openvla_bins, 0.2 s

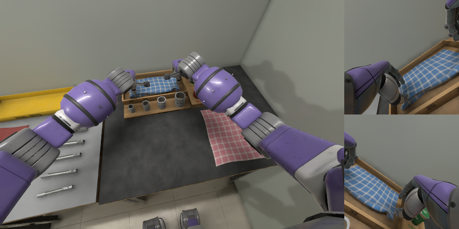R 22 -171 670, -4 39 92, -19 -91 37, 26, tips 15 26 124, 21 67 126, 4 67 125, -12 68 122. L -180 -129 673, -4 38 92, 19 91 -37, 26, tips 15 -26 124, 21 -67 125, 4 -67 125, -13 -67 121. Base. Head -11 56. Camera 557, 0 -56 -83

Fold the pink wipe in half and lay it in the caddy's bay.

157 137 112 124 129 129 68 128 128 128 128 128 128 128 128 128 128 128 128 151 132 113 124 129 129 70 128 128 128 128 128 128 128 128 128 128 128 128 128 128 128 128 128
